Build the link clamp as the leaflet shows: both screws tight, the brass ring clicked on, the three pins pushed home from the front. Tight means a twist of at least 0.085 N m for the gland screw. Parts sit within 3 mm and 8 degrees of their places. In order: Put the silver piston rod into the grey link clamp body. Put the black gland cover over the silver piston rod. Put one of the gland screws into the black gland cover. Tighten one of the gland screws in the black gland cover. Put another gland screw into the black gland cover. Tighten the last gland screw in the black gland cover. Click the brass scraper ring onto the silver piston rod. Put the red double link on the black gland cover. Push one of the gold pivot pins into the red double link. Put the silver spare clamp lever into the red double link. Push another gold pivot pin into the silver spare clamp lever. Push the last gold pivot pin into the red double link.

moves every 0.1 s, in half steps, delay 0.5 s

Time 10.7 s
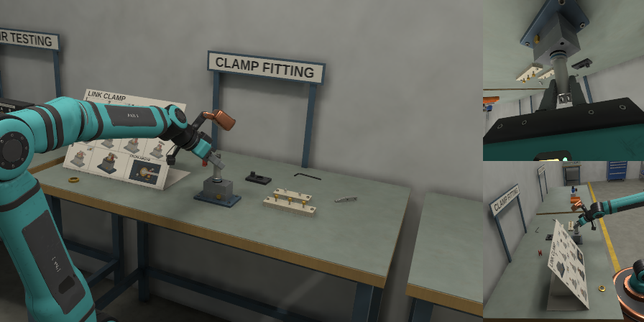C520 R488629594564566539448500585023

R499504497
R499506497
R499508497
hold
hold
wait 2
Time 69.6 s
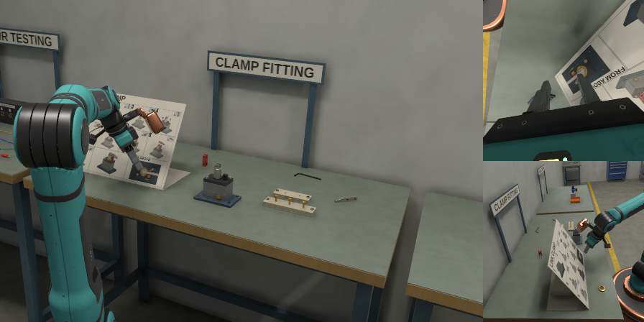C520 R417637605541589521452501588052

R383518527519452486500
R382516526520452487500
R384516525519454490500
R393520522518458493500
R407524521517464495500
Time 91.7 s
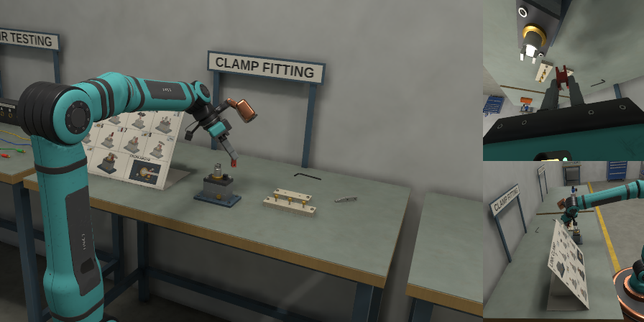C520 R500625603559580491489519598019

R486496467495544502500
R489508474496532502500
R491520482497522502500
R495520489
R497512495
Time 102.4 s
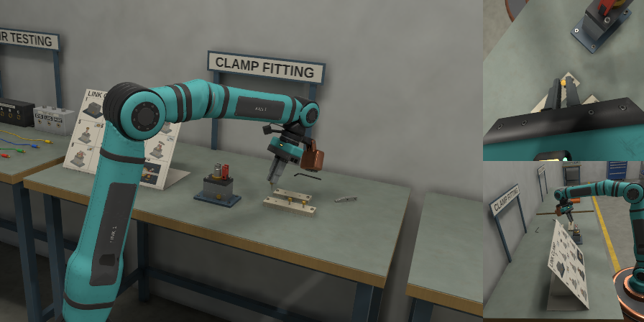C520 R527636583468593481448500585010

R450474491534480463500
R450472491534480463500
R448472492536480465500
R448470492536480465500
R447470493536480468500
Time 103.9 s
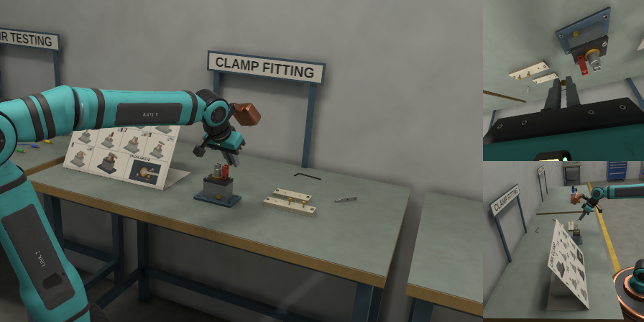C520 R498621579533580549417500555010

R490584506
R498570507
R500542503
hold
hold
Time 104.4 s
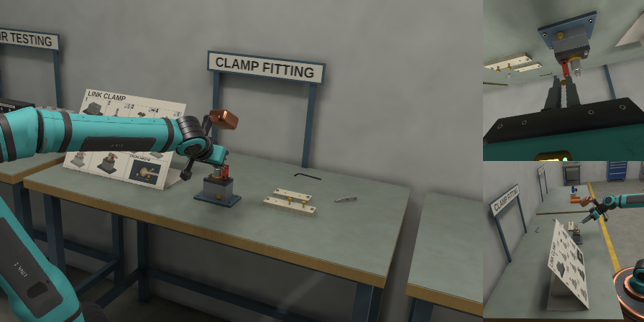C520 R488627579536557574410500543010

hold
R500500500
hold
hold
R503500500
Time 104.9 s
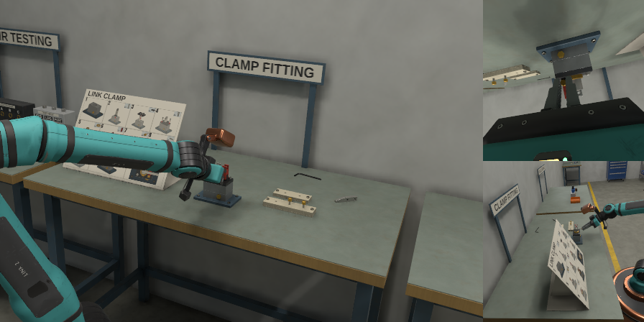C520 R487636580536555576409500542010

R504498502
R504498505
R505498506
R504498507
R504498507
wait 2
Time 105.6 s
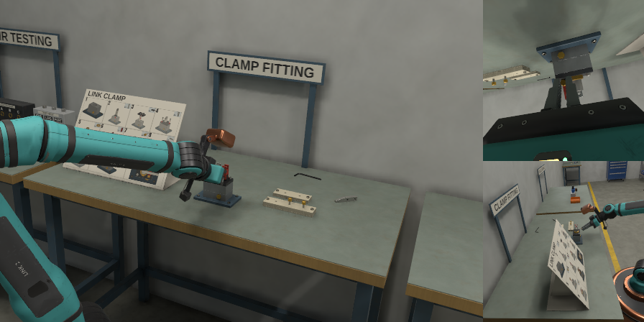C520 R488637580536555576409500542010

hold
hold
hold
hold
R503500497
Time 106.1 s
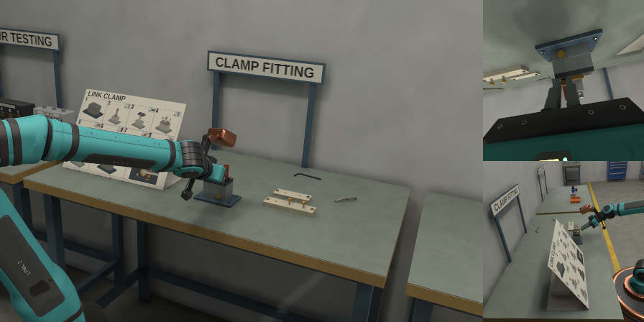C520 R489637582535555576409500542010

hold
hold
hold
hold
R503498503
R504498507
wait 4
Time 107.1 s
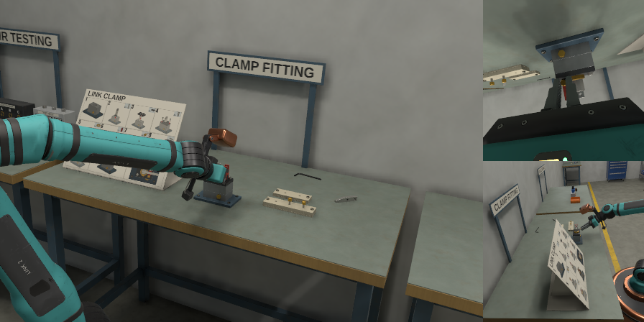C520 R489637582535555576409500542010

R505498506
R509498513
R511498519
R510498521
R507498515
hold
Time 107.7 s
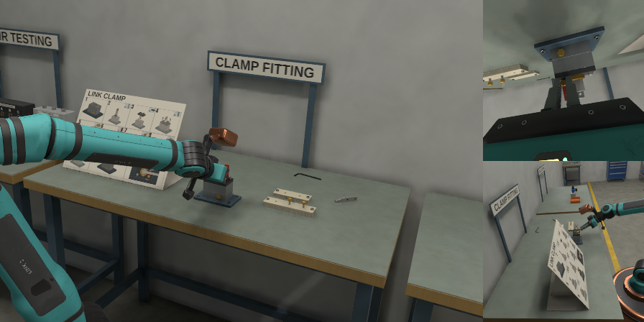C520 R489637583535555576409500542010

hold
hold
hold
R502498499502500499510
R502498499502500499508
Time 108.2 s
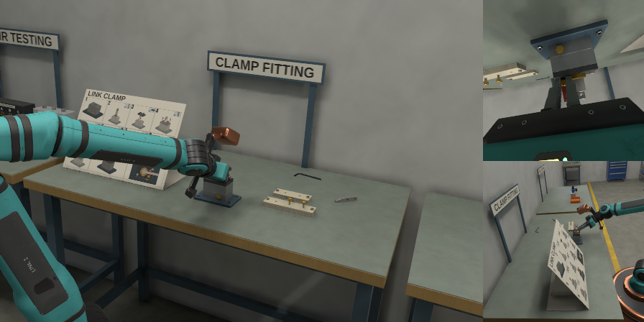C520 R491637586535555576409500542010

hold
hold
hold
hold
R496474493
R497448490
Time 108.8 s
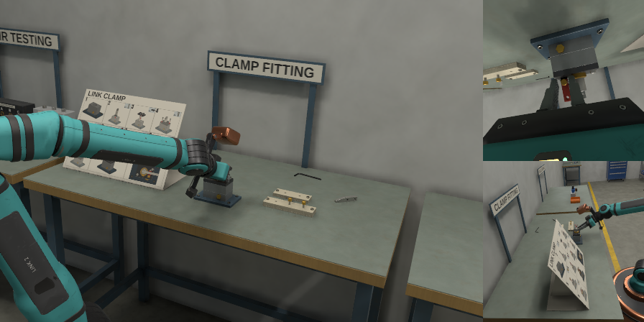C520 R491637586536555576409500542018

R504414483498506501500
R516398481494516502500
R535408483490528506500
R554434489488538508500
R571466496486544511500
R576490501485546510540
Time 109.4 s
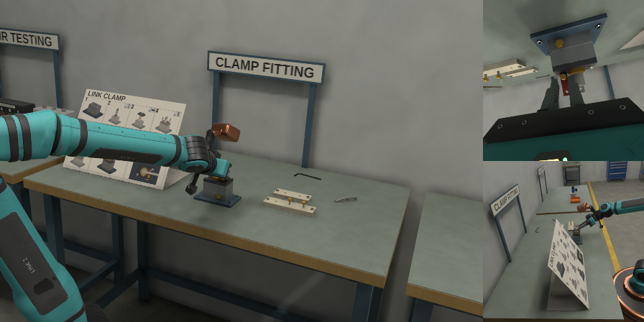C520 R491631585536555576410500543018

R578504503485548511540
R576514505486548512540
R576518505487548513540
R575520506488548514540
R576520504490548515540
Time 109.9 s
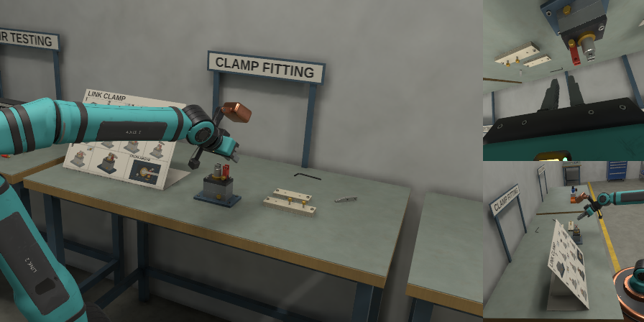C520 R500619583547562563420499560018

R574520505491548516539
R573520505492548516500
R571520506491548516500
R570520506492548517500
R570520505493546517500
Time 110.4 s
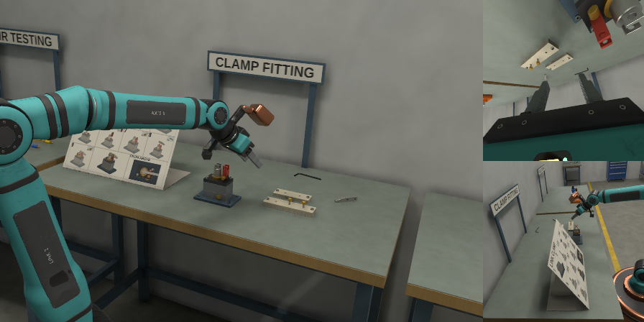C520 R517622585558573537447500585065

R568520507496546520500
R568520507497546520500
R568520507498548520500
R567520508499548518500
R567520508500548518500
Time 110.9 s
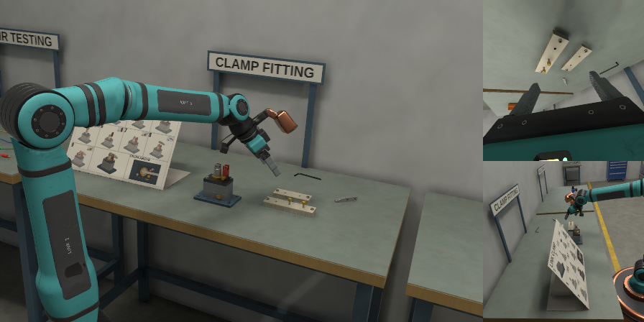C520 R531627586556581514477500597096

R565518510501546518500
R565518510502546518500
R564518511504546518500
R564518512505546519500
R565518513508546518500
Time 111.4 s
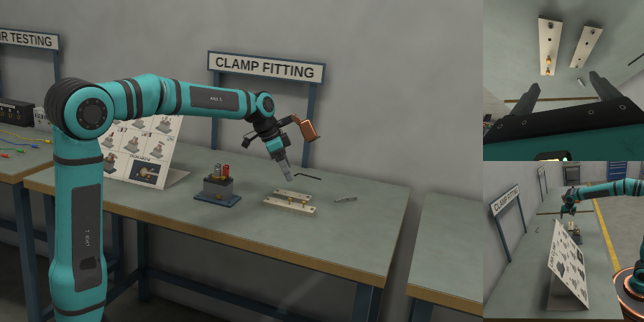C520 R545631588546589496510499600096

R565518514509546518500
R565518513509546516500
R565518514510546515500
R565518516511546514500
R564518517513548515500
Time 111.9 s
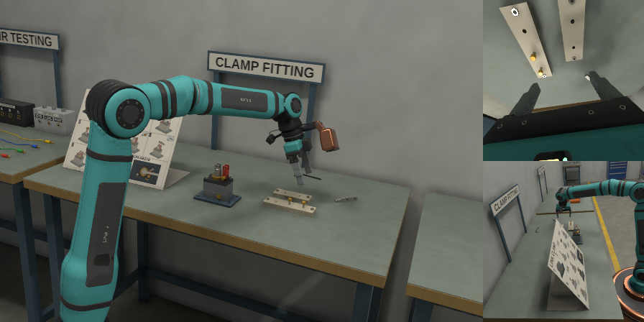C520 R559636591531594487541500591096

R565518516514548515500
R567518516515546514500
R566516518514546511500
R566516519514546511500
R564518518516546508500
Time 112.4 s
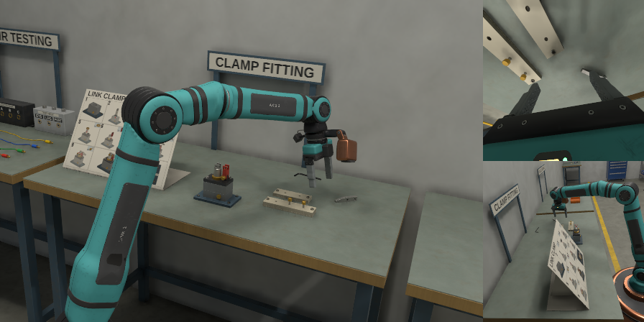C520 R572640594516598486568500573096

R560520516517542507500
R552524513515536505500
R537530510511524505500
R521536506506514502500
R509526503
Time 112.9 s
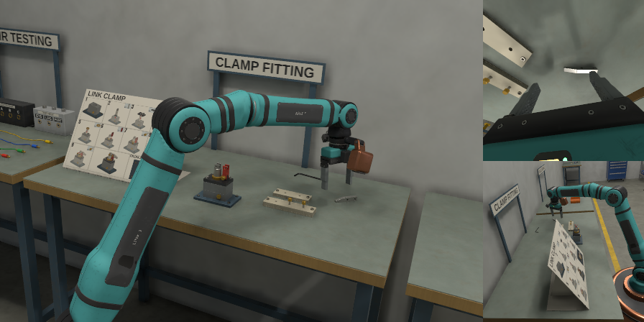C520 R584643597504600492587500550096

hold
R498502499
hold
hold
hold
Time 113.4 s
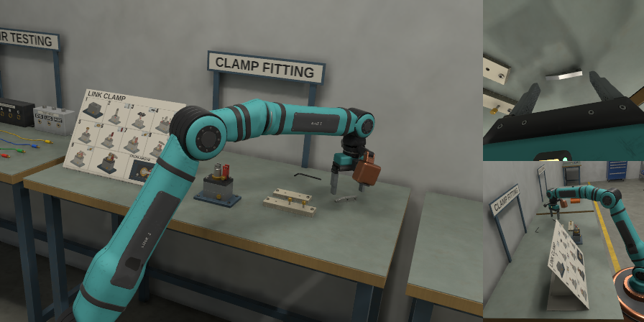C520 R593650600500600500595500532096

hold
hold
R496496499
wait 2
R494512500
R493526502
R493534502
R496528501
R496516499
hold
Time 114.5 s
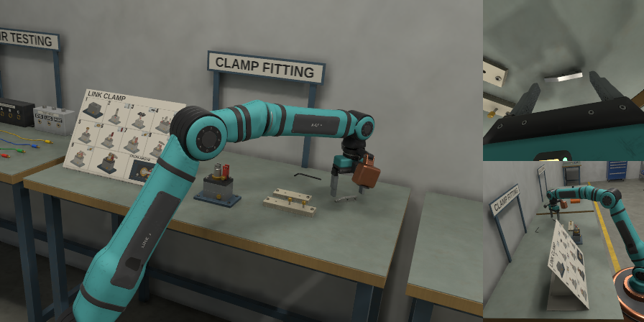C520 R593651600500600500595500531096

hold
R498498499502500501460
R498498499502500501460
R498496499500500500460
R498498499500500500490
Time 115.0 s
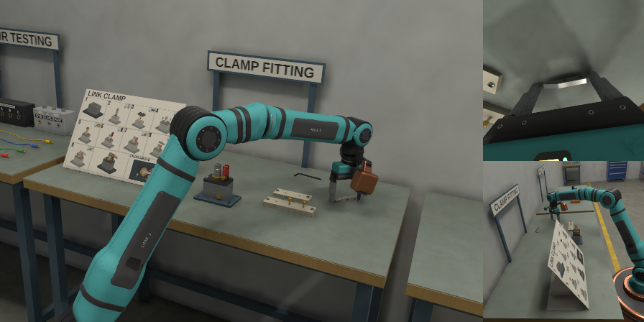C520 R593657600500600500595500531096

R498494499501500498490
R498482499501500498490
R496468499
R496460499
R496462499
R498472499
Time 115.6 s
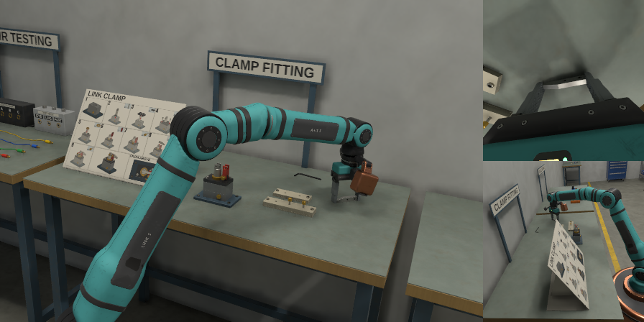C520 R593657600500600500595500531078

hold
hold
hold
hold
R484492497500492500500
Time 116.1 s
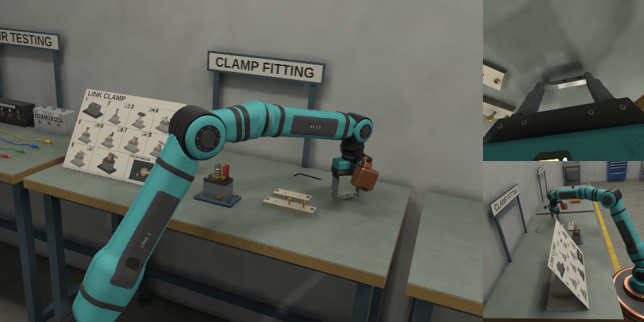C520 R593652600500600500595500531078

R470486494500482500500
R449478493498468499500
R437472492498460499500
R428472491496452498500
R424472492496450498500
R423472490497448498500
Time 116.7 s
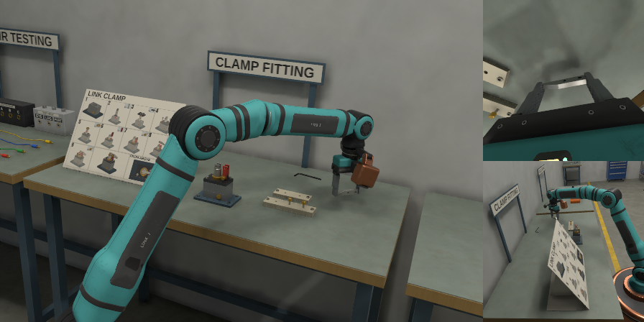C520 R592651600500600500594500533078

R423470489497448498500
R422470490497448498500
R420470490497448497500
R420468491499448499500
R423470491500448497500
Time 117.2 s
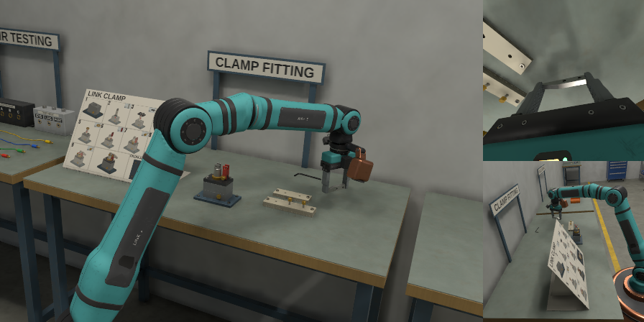C520 R579646598501600499581500559078

R424470490500448497500
R422470491500448496500
R423470490498448496500
R422470490498448496500
R423470491499448496500
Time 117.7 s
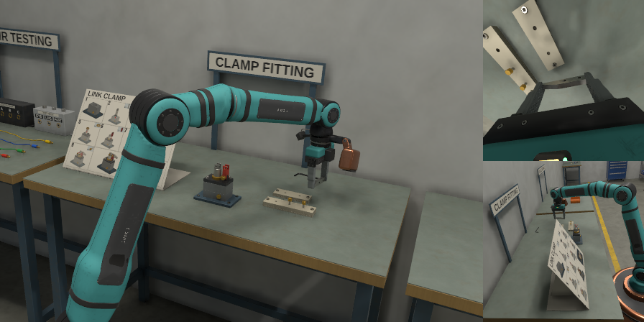C520 R566641597503600497557500582078

R421470492499448496500
R421470491500448498500
R422470491502448498500
R422470492502448498500
R422470492502450496500
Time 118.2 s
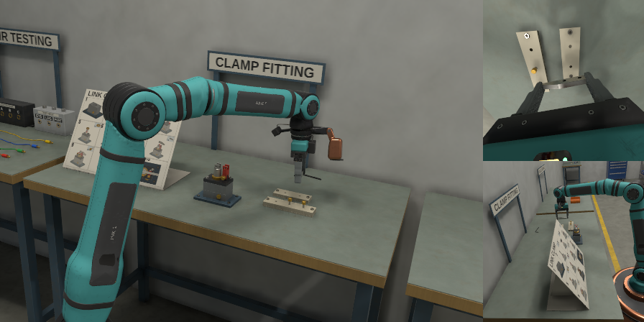C520 R549636595507600499520500598078

R422470492500450496500
R422470493501448496500
R422470492500448498500
R421470492503448499500
R421472492503448499500
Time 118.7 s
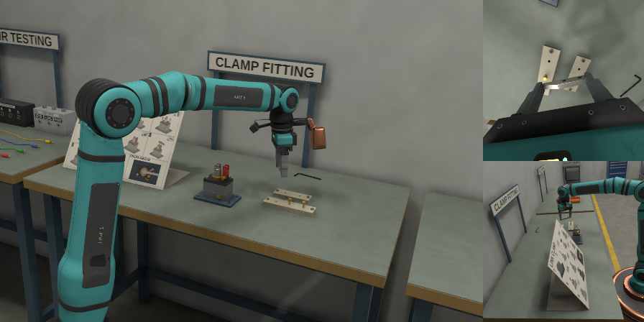C520 R535631594509600501487500599078

R421470493504448497500
R422470492502448497500
R421470492502448497500
R419470492502448497500
R422476494503450500500
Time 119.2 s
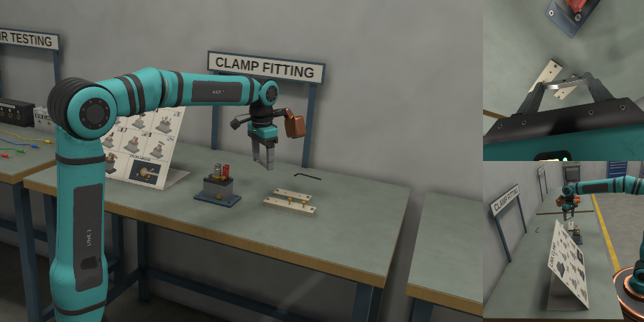C520 R519625592510599506450500586078

R427492492503452500500
R437512492503458500500
R457530494503472500500
R475538497503484501500
R487530498
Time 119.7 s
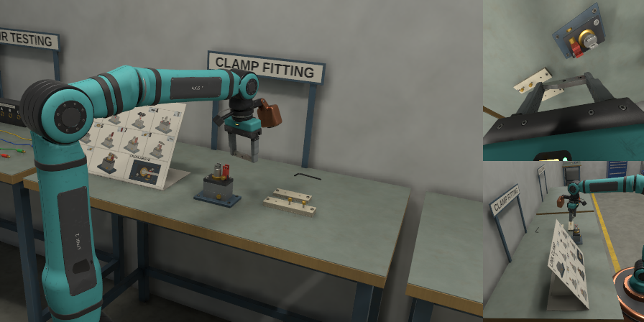C520 R503620591509599511422501563078

R495516498500498500500
hold
hold
hold
hold
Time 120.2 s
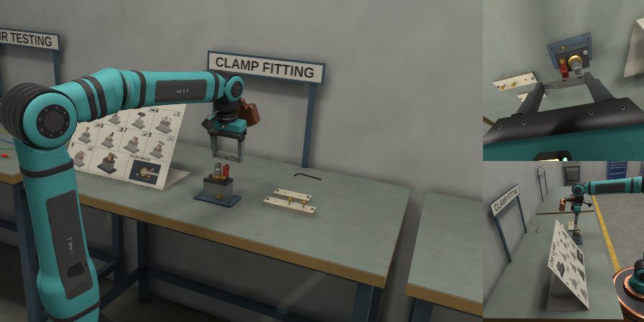C520 R493623590506599514410500543078

hold
hold
R501498497
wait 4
R499500498500498500500
R499502498
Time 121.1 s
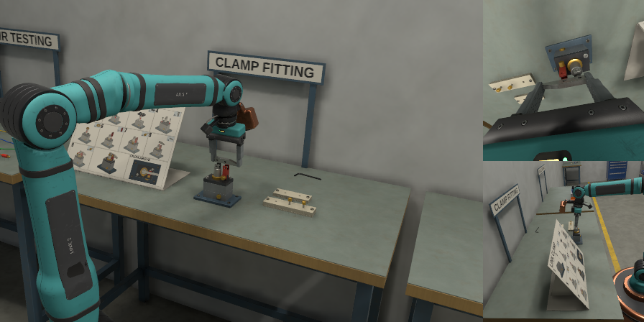C520 R493625590506599514410500543078

R499504498501498497500
R499504498
R496502497
R497502495
R496500493
R496500493498500501500
R497500495493500504500
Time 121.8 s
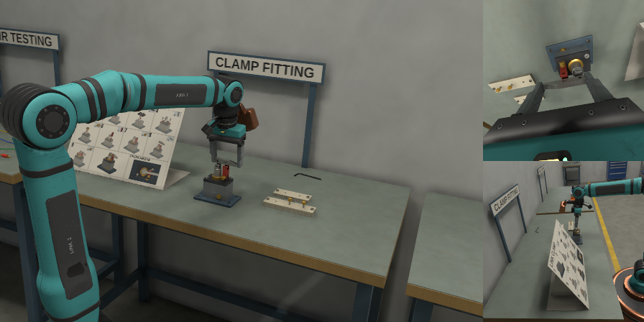C520 R493626590506599514409500542078

R498500496486500508500
R499502498479498511500
R497504499474498511500
R497502499480498510500
hold
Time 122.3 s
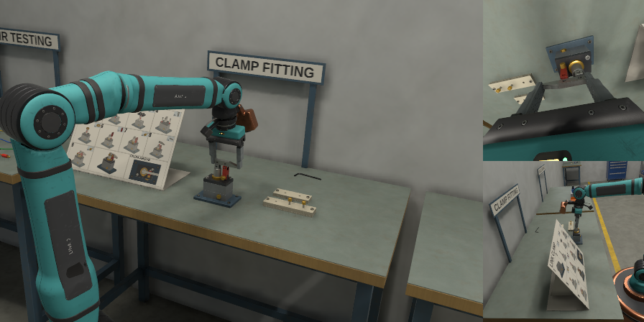C520 R493626589507599514409501543078

hold
R499498498498500501500
hold
hold
R497502499
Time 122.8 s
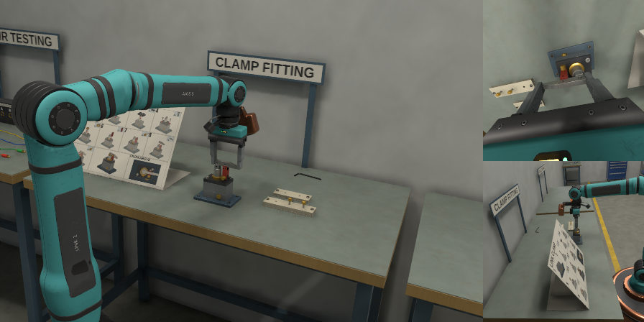C520 R493627590501600501409500542078

R497508499
R497512499
R497512499
hold
hold
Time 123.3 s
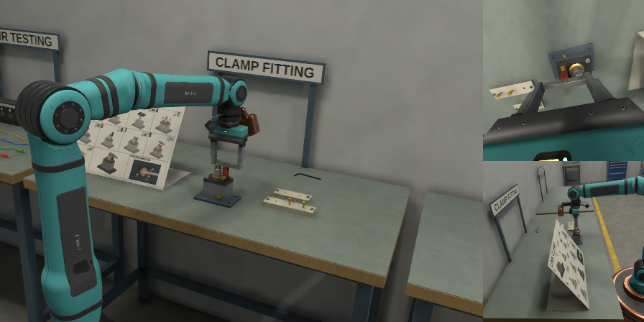C520 R493627590500600500409500542078

hold
hold
hold
R499498498500500500511
hold
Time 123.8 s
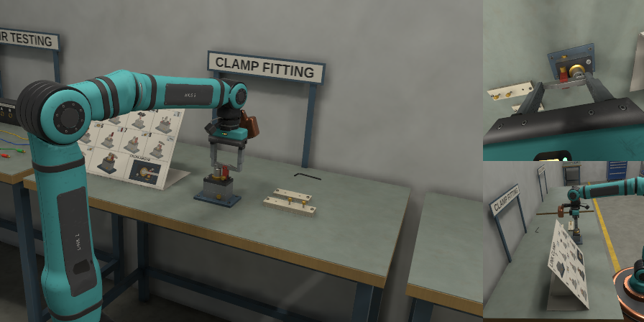C520 R493630590500600500409500542078

hold
hold
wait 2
R497474499
R503450497
R523430494493500503500
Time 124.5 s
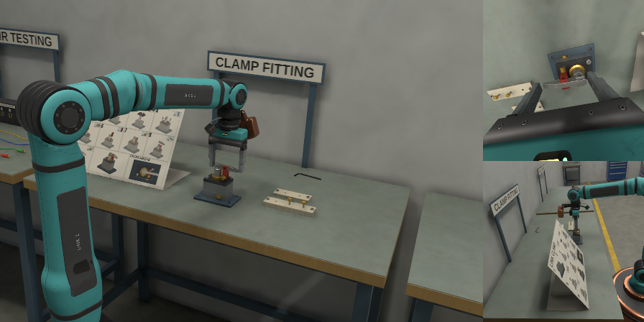C520 R493630590500600500409500542089

R551430487484502508500
R585462483475502512500
R608498478467504515500
R620528474463502516500
R625542471462504518460
R624546471462502518460
R626546470462502519460
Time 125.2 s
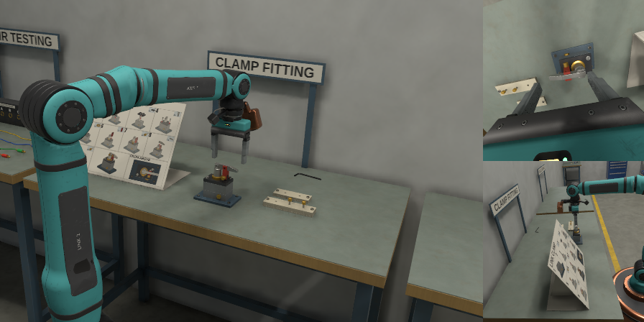C520 R496621589499600497409500542089

R624548472462502519463
R620550474464502517500
R598562479469502513500
R570570483478502509500
R539568490487500504500
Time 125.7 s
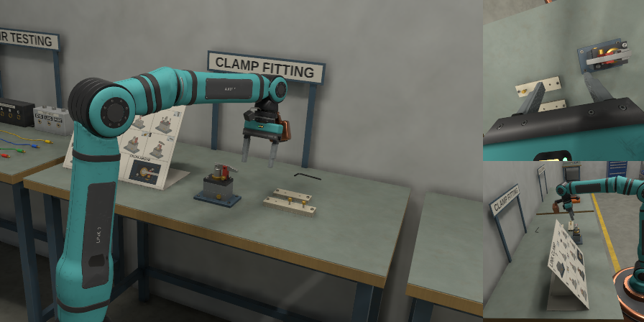C520 R519624585487596474410500544066

R517554495
R505534496
hold
R499504498500500500500
hold
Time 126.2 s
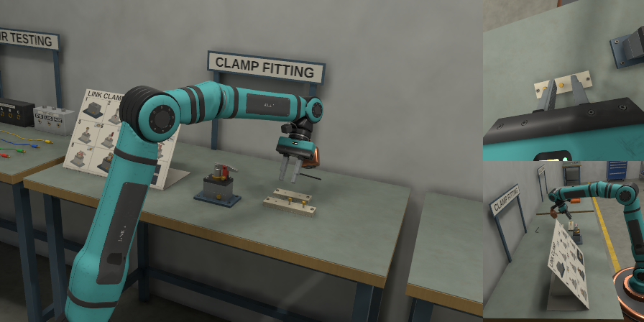C520 R542637580476585453411499546029

hold
hold
R496510501
R496522501
R496528501
